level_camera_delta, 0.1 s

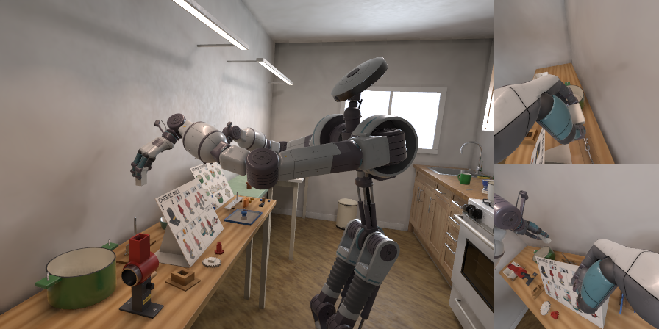R -169 248 1491, 13 61 -78, -98 19 -2, 0, tips 30 54 100, 26 59 153, 8 54 93. L -426 254 1198, -41 90 10, 24 0 97, 35, tips 22 -28 153, 30 -84 154, 6 -84 154. Base. Camera 1453, 1 17 99, 100 -4 0

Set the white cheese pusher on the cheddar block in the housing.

R502499501500500500500t500501500i500501500m500500500 L502498501500500500485t501482496i500512497m500507498 B505516564
